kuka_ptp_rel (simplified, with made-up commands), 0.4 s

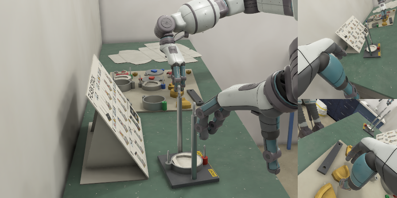R joints 104 80 -90 100 125 -74 -88, 568 -441 62, 0 2 -100, -15 99 2, 64, tips 22 17 153, 30 101 155, 6 103 155. L joints 81 99 -52 107 134 -60 -46, 551 501 262, 3 -23 -97, -66 73 -19, 119, tips 22 14 152, 30 -130 154, 6 -130 154. Torso joints 451. Base. Camera 734 1163 620, -3 -93 -36, -100 4 -4

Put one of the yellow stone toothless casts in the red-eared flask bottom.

R: PTP_REL {A1 1.35, A2 -0.38, A3 -3.56, A4 -0.56, A5 0.33, A6 1.75, A7 -1.50}
R: GRIP(70.4)
R: SET_thumb({thumb_x 0.0, thumb_y -0.2, thumb_z 0.1})
R: SET_index({index_x 0.0, index_y -1.2, index_z 0.7})
R: SET_middle({middle_x 0.0, middle_y -1.1, middle_z -1.0})
